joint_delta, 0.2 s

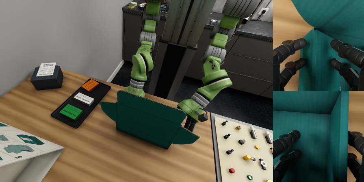R joints -9 -27 73 60 21 -90 123, 574 -144 909, 51 -2 -86, 4 -100 5, 57, tips 19 -36 146, 18 37 147, -18 36 147, -18 -38 147. L joints -8 -25 74 58 41 -78 125, 605 48 956, 59 -38 -71, -5 -90 44, 37, tips 18 26 146, 18 -27 147, -18 -29 147, -18 28 147. Torso joints 731. Base. Camera 879 -53 1427, -67 -15 -73, -30 95 9

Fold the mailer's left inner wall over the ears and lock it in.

R489506482492471515500485t500500500i500483497m500499500r500504502 L415475479545276573529490t500499500i500502499m500503499r500496499 T499 B500500500
